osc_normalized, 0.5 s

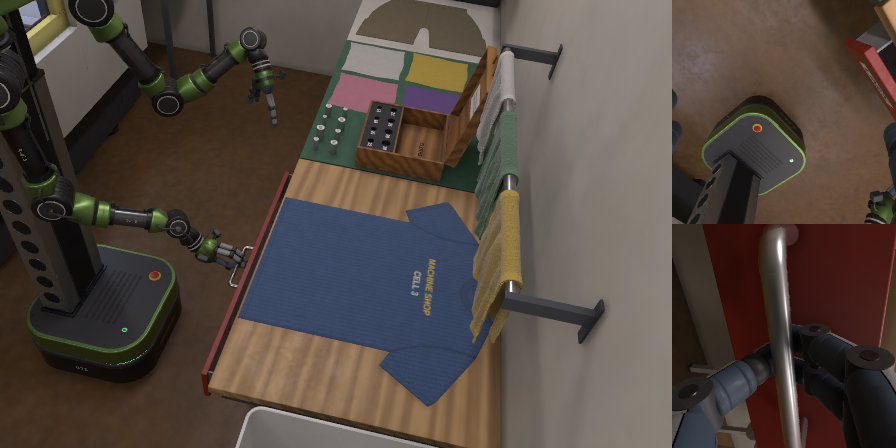R 603 -79 726, 98 -1 -21, 21 0 98, 0, tips 0 -4 143, 12 0 144, -12 0 144. L 535 385 982, 0 0 -100, 70 -71 0, 126, tips 0 75 145, 12 -74 147, -12 -74 147. Base. Camera 1014 -1199 2128, -8 70 -71, 98 20 9

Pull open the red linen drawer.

[-0.298, -0.001, 0.000, 0.000, 0.000, 0.000, 1.00, 0.000, 0.000, 0.000, 0.000, 0.000, 0.000, 0.000, 0.000, 0.000, 0.002, 0.000, -0.001, 0.000, 0.000, 0.000, -1.00, 0.000, 0.000, 0.000, 0.000, 0.000, 0.000, 0.000, 0.000, 0.000, 0.000, 0.000, 0.000]
